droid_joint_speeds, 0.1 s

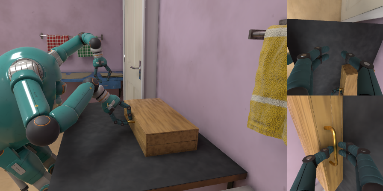R joints 39 68 -13 142 37 -87 -120, 485 -265 65, 69 2 -72, -72 0 -69, 10, tips 0 -12 145, 12 15 145, -12 16 146. L joints 140 81 -92 134 -76 80 81, 400 171 179, 20 0 -98, 98 0 20, 29, tips 0 24 145, 12 -23 146, -12 -23 146. Torso joints 390. Base. Camera 343 -1138 413, 23 94 -25, 97 -24 2

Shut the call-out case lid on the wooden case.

[0.00, 0.00, 0.00, 0.00, 0.00, 0.00, 0.00, 0.86, 0.000, -0.018, 0.000, 0.000, 0.023, 0.003, 0.000, 0.029, 0.003, 0.00, 0.00, 0.00, 0.00, 0.00, 0.00, 0.00, 0.77, 0.000, 0.000, 0.000, 0.000, 0.000, 0.000, 0.000, 0.000, 0.000, 0.000, 0.000, 0.000, 0.00]
